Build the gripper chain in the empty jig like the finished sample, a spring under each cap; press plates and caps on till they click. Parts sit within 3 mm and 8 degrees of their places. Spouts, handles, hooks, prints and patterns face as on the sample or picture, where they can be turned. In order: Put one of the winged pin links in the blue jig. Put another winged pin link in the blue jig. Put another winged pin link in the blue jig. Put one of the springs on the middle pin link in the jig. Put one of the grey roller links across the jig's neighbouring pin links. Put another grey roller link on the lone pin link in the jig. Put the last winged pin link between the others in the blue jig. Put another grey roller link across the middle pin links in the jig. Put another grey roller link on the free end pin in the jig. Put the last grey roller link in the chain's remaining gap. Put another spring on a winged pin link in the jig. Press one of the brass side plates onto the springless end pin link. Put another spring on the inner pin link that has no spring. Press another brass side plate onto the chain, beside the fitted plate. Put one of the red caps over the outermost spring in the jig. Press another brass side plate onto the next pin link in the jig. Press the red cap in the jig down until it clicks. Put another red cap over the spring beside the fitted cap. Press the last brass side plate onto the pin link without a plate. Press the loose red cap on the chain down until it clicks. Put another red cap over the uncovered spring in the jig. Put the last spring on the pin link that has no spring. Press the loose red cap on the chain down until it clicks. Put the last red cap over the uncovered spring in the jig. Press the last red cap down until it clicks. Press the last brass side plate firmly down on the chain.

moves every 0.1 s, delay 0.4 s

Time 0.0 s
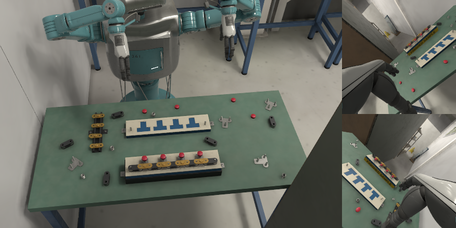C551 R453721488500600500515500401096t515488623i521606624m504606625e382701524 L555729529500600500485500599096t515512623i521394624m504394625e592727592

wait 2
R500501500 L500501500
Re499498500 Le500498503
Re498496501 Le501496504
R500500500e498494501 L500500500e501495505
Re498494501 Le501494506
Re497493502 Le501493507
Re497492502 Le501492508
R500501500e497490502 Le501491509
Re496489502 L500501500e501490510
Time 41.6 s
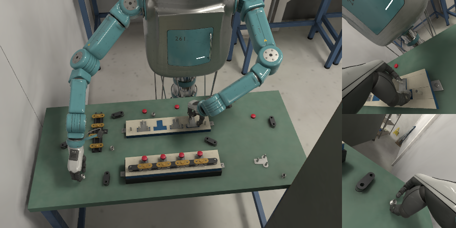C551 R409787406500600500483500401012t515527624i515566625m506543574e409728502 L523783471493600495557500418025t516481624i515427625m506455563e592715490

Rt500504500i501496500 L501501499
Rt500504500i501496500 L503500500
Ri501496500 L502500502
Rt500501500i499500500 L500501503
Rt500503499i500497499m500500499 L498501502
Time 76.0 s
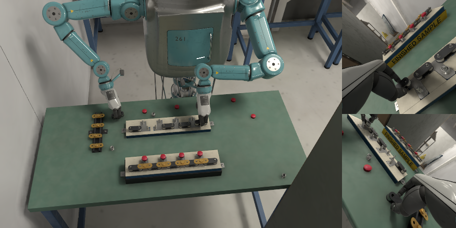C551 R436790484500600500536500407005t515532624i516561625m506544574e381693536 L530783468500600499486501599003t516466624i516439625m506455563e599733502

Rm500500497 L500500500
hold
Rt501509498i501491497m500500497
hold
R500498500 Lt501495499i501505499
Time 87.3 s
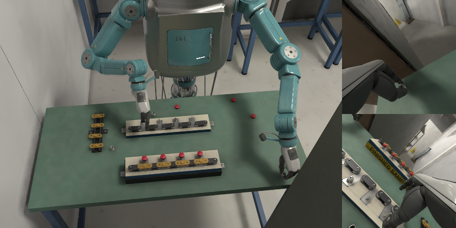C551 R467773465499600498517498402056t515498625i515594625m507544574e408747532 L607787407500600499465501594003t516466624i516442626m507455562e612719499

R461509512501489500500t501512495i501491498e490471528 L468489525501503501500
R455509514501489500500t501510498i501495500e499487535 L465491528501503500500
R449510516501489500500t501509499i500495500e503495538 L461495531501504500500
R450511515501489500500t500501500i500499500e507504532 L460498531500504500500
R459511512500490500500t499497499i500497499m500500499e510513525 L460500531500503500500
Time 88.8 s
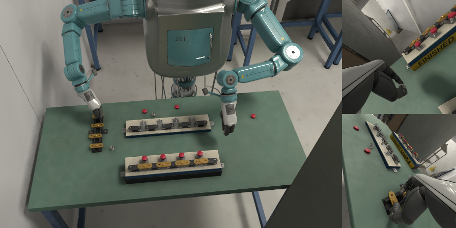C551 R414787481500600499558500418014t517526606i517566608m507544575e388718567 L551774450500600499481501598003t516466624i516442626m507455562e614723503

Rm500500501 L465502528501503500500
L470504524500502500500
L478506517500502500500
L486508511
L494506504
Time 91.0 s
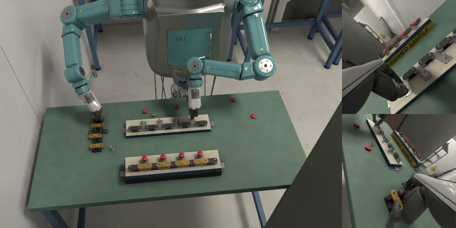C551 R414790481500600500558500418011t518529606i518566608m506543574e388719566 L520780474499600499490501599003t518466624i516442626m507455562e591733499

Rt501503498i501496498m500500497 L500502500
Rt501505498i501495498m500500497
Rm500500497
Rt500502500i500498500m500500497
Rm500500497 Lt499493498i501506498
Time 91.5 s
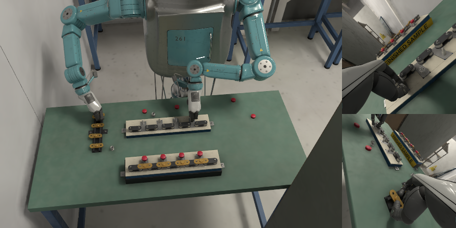C551 R414790481500600500558500418007t517531606i518562607m506543574e388719566 L520784474499600499490501599003t518466624i516442626m507455562e592735500

Rt500502500m500500497 Lt499496499i500504499m500500501
R500499500i500497499 Lt499498500i500502500
R500496500t500503499 Lt501500500i500501500m500500499
R504491498 Lt501501500i500500499m500500499
R512486495i501497499m500501500 Lt501501499i500499499
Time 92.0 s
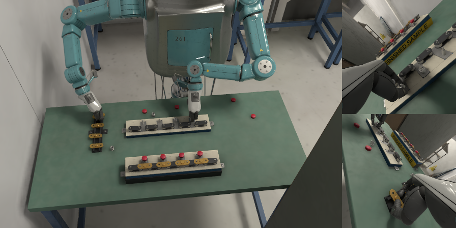C551 R414790481500600500558500418003t518534605i518559607m506543569e388719566 L520784474498600499490501599003t517467624i516442625m507455562e592735500

R524481490t500504499i501496499m500501499 Lt500502500i500498500
R536478486t500505498i501495498 Lt500502500i500498500
R543479483m500500498 L500499500t500502500i500498500
R546484482t501506497i501494497m500500498 L500496500t499501500i499497500m500500504
R545490482m500501497 L500491500t499502500i500496500m500501504
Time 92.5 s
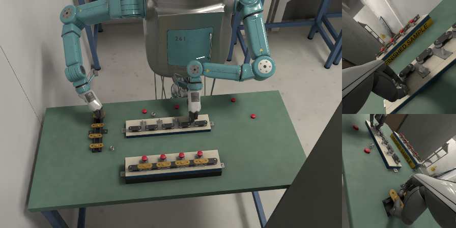C551 R416787480500600500558500418003t518534606i518559607m507544567e387718565 L520784474498600499490501599006t517469624i516440625m507455562e592735500

R541495483 L500487500m500501508
R539498484500500499500e509522469 L503483500500501500500t499502500i500498500m500501504
R542500484e519540474 L512478499500504500500m500502505
R545500483e527547474 L523473498500507500500m499501504
R543500483 L537472498500511499500
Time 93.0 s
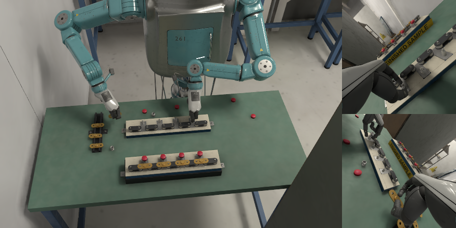C551 R437778472499600501558501418003t518534606i519559608m507545564e384716550 L520782474498600499490501599010t516471624i515436625m507455565e592734500

R536502485 L546475498500514499500e557471510
R526506490 L549481498501516499500m500499502
R517507494 L549487498501516500500
R508506497 L549494498500515500500
R502504499 L546500498500514499500
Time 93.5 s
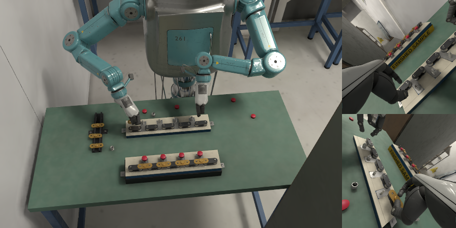C551 R458778464500600501558501418003t518534606i519559608m507545563e395734535 L529771474499600499499501600011t516472624i515434625m506458572e603727499

L538505498500511499500
L526507498500508500500
L513508499
L504505500
L500503500
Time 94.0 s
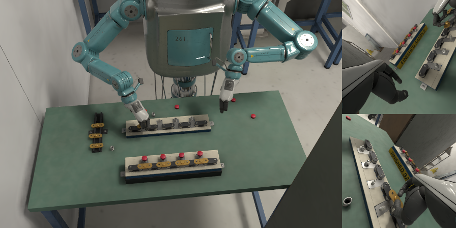C551 R467781461500600501558501418003t518534606i519559608m507545563e402741531 L554765473500600499527501596012t516473624i515434625m506457574e632714515

hold
R500500500
hold
hold
R499500500501506501500
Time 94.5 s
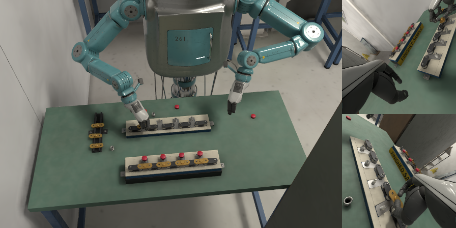C551 R466781461500600501558500419003t518534606i519559608m507545563e401741531 L561768473500600499533501594012t516473624i515434625m506457574e638712522

R499500500502513502500
R499501500503516503500
R499501499503515503500
R499501499502510502500
R500502500
R500503500
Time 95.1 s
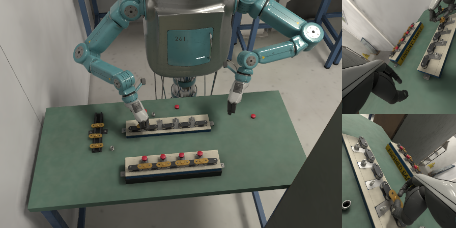C551 R466781461499600503548503412003t518534606i519559608m507545563e403743531 L561768473500600499533501594012t516473624i515434625m506457574e638712522

R500504500
R500504500
R500505501
R500507500
R500510500
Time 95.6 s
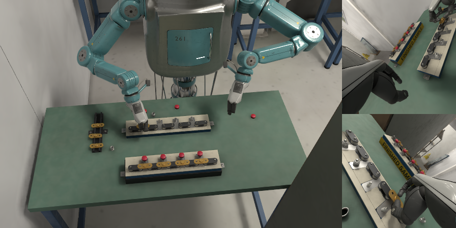C551 R466782461497600505537506407003t518534606i519559608m507545563e406746530 L561768473500600499533501594012t516473624i515434625m506457574e638712522

R500512500
R500515500501500501500
R500517500
R500518500
hold
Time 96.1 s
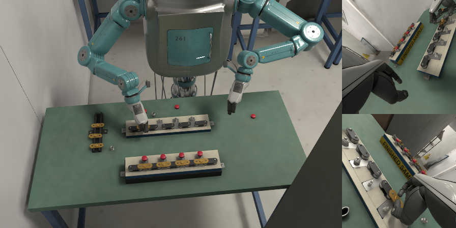C551 R466784461497600504538505407004t518534605i519559607m507545563e407746531 L561768473500600499533501594012t516473624i515434625m506457574e638712522

R499516500
R499509500
R499503500
R500499499
R500497499
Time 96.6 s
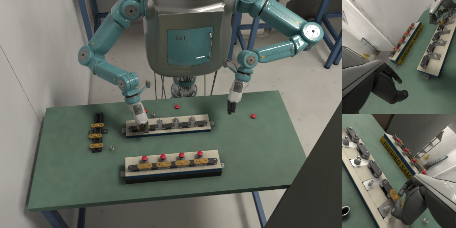C551 R466785461497600504538505408004t518534604i519560606m507545563e407746532 L561768474500600499533501594012t516473624i515434625m506457574e638712522

R500497500
hold
hold
hold
hold
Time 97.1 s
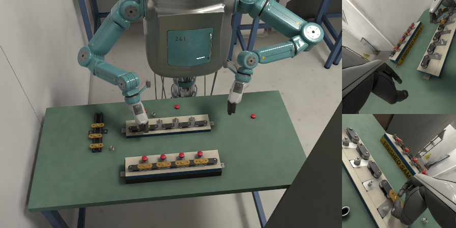C551 R466784461496600506538507408004t518533606i519558608m507545563e407746531 L561768473500600499533501594012t516473624i515434625m506457574e638712522

R500500499t500503499i500497499 L490502502500502500500e494500492
R500501499t500500499i500499500 L479504504500503500500
Rt500499500i500501500 L464505505500504500500
Rt500498500i500502500 L453508507501505500500
Rt500497500i500503500 L447508508501506500500
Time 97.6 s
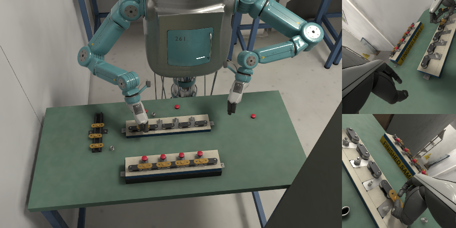C551 R466784461496600506538507408004t518533606i519558608m507545563e407746531 L561768473500600499533501594012t516473624i515434625m506457574e638712522

R499500501t500499500m500499502 L446508509500507500500e457518469
R499497501t500496500i499506500m500498506 L447508508499507500500e455515472
R498494500t500497500m500498507 L447508508500507500500e453515476
R491491498500499499500m500499507 L447508508500506500500e452514481
R480491497499498499500m500500506 L447509509500506500500e451513485
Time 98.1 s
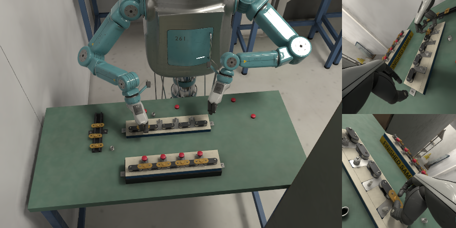C551 R466784461496600505538507408007t518531606i519560608m507545563e407746531 L539771476500600500542500591012t516473624i515434625m506457574e625719510

R464493496499497499500 L446508509500506500500e451511488
R453496494499495499500 L446508509500507500500e451510492
R447498493499495499500 L447508508500507501500e452508495
R446499492498495499500 L448508508500506501500e453506498
R446501493498495499500 L451509507500506500500e455508503
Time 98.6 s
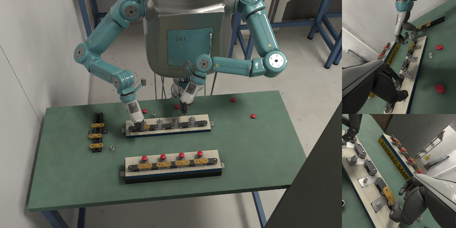C551 R460780460497600505539506408012t518528606i518566608m507543572e403743531 L511776480500600500552499585012t516473624i515434625m506457574e600727498

R447504492498495499500 L456509507500506500500e461515511
R451508493498496499500 L468511505500504501500e472520515
R456511494499496499500 L479511503499502501500e482519515
R467513495499497499500 L490509501e491512510
R478513497 L496505501e497506505
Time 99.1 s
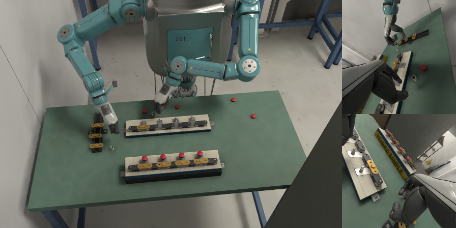C551 R433780456498600502548502412012t518528606i518566608m507543574e389724538 L485780484501600501561499579012t516473624i515434625m506457574e575731495

R490511499
R497507500 L501501500
hold
R500501500
hold
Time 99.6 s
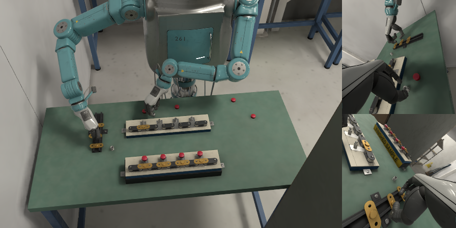C551 R415786453500600500552500414012t518528606i518566608m507543574e386719540 L477784485500600500564500577012t516473624i515434625m506457574e566738501

hold
R500500500500499500500
hold
R500500500500500500500
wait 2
L499504499
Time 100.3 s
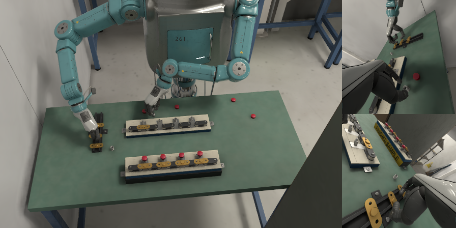C551 R415787453500600500552500415012t518528606i518566608m507543574e386720540 L477784485500600500564500577012t516473624i515434625m506457574e566738501

L499507498
L499509499
L500509500e500508507
L500508500e500510509
L500505500e500509508
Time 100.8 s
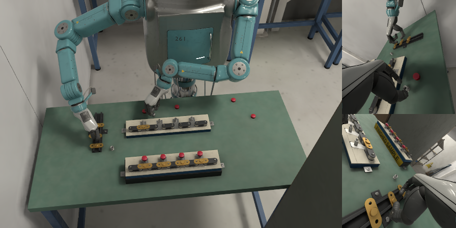C551 R415787453500600500552500415012t518528606i518566608m507543574e386720540 L477785485500600500564500577012t516473624i515434625m506457574e566738501

L500502500e500505504
hold
hold
Lt500498500i500502500
Lt500496500i500504500
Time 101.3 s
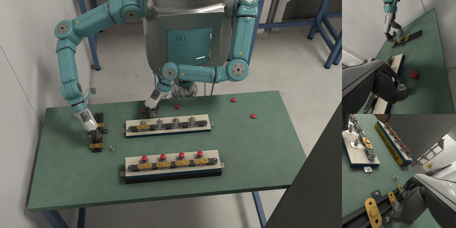C551 R415787453500600500552500415012t518528606i518566608m507543574e386720540 L476789485500600500564500577012t516473624i515434625m506457574e566742504

hold
Lt499496500i500504500
L500501500t499497500i500504500
Lt499497500i500504500
Lt500497500i500505500
L500500500t500499500i500502500
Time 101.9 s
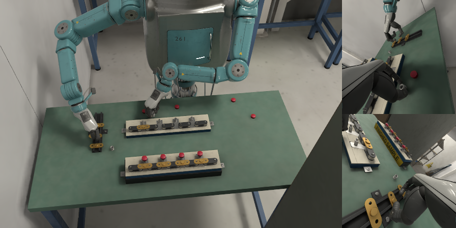C551 R415787453500600500552500415012t518528606i518566608m507543574e386720540 L476789485500600500564500577007t516469624i515437625m506457574e566742505

Lt501495498i501505498m500500499
Lt501491497i501508497m500500497
Lt501490497i501509497
Lm500500497
Lm500500497
Li501509497m500500497
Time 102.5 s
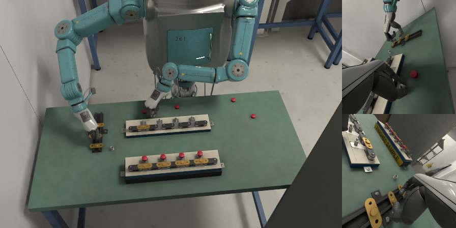C551 R415787453500600500552500415012t518528606i518566608m507543574e386720540 L476789485500600500564500577004t515467624i516441626m506457574e566742505

Lm500500497
hold
Lm500500497
L500497500
L500493500
L500488500m500500497
L501483498500502500500
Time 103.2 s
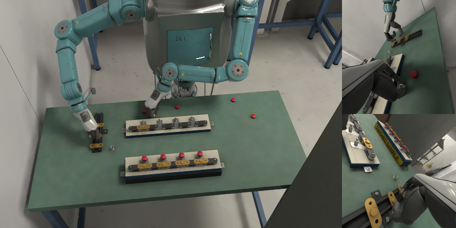C551 R415787453500600500552500415012t518528606i518566608m507543574e386720540 L476789485500600500564500577002t515466624i516441625m506456568e566742505

L507478486501508500500
L513476474501514500500m500499499
L517479467500517500500
L516485469500517500500
L510493480500511500500
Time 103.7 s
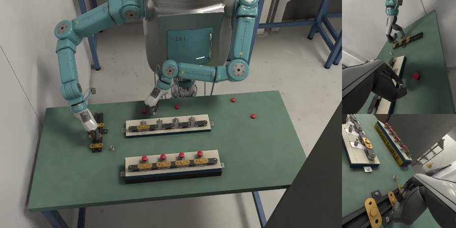C551 R415787453500600500552500415012t518528606i518566608m507543574e386720540 L477785484500600500564500577002t515466624i516441625m506456564e566741503

L504500492
L501503499
L500504501
hold
hold
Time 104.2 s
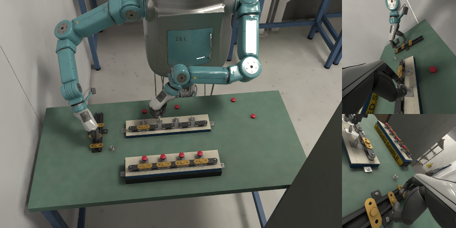C551 R415787453500600500552500415012t518528606i518566608m507543574e386720540 L484776471500600500581500558003t515466624i516441625m507455563e575732496

hold
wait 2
R500503501500501500500 L500501499501500501500
R499505502 L500502499503500501500
R499507501501501500500 L501503499
R500507500 L500504500
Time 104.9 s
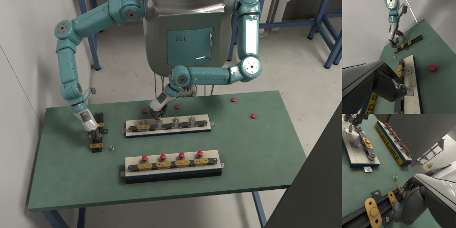C551 R415787453500600500552500415012t518528606i518566608m507543574e386720540 L484777471500600500582500558003t515466624i516441625m507455563e576732496

R500505500500500500500 L500506500
R500503500t500503500i500497500 L500508500
R500502500t500505500i501495500 L500510500
L500511500
Ri501495500 L500510500
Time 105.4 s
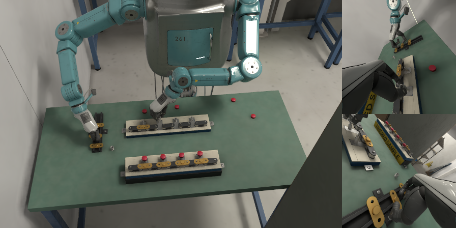C551 R414789453500600501551500414012t518528606i518566608m507543574e387722540 L484778471499600503582499558003t515466624i516441625m507455563e576733496

Rt500498499i500499499 L500507500
Rt500500499i500497498m500500499 L500504500
Rt500503498i500496497m500500497 L500502500
Rt501505498i501495498 L500501500
Rt501505498i501495498m500500497
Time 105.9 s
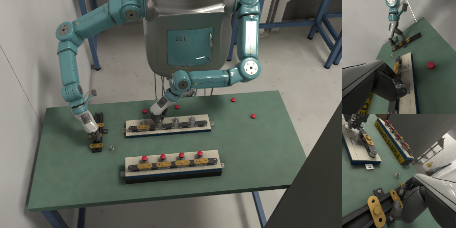C551 R414790453500600500551500414007t518531607i518562608m507543574e387722540 L484783471499600503582499558003t515466624i516441625m507455563e576735498

Rt500502500i500498500m500500497
Ri500498500m500500497
Rm500500497
Rt500502499i501497499
Ri501496499m500501498
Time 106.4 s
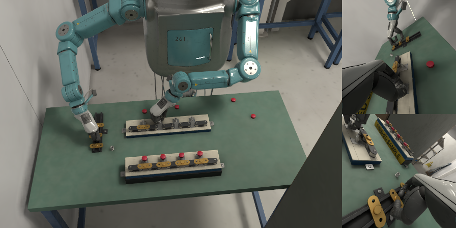C551 R414790453500600500551500414003t518533605i519559606m507543571e387722540 L484784471499600503582499558003t515466624i516441625m507455563e575735498

Rt500502499m500501499 Lt501494498i501506498
Lt500499500i500501500
Rm500500501 Lt500501500i500499500
Lt500501500i500498500
Lt500502500i500498500
Lt500502500i499498500
